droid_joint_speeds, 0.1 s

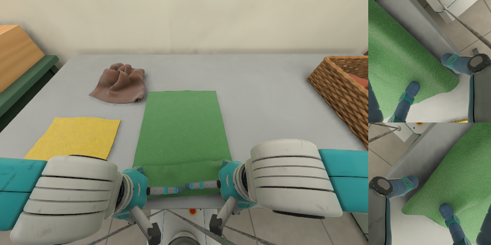R joints 21 29 -78 115 19 -86 83, 213 -106 26, 13 5 -99, 99 3 13, 41, tips 0 -27 123, 96 0 108, 0 27 124, -96 0 108. L joints 26 30 -86 117 19 -86 96, 198 107 26, 14 -4 -99, -99 -4 -14, 41, tips 0 28 123, 96 0 108, 0 -27 123, -96 0 108. Torso joints 591. Base. Head 0 54. Camera 148 0 395, 58 0 -81, 0 -100 0

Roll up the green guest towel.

[-0.02, -0.02, -0.01, -0.12, -0.02, 0.10, -0.03, 0.67, 0.000, 0.000, 0.000, 0.000, 0.000, 0.000, 0.000, 0.000, 0.000, 0.000, 0.000, 0.000, 0.03, -0.02, -0.07, -0.14, -0.01, 0.13, 0.02, 0.67, 0.000, 0.000, 0.000, 0.000, 0.000, 0.000, 0.000, 0.000, 0.000, 0.000, 0.000, 0.000, 0.003, 0.000, 0.000, 0.00, 0.00, 0.00]
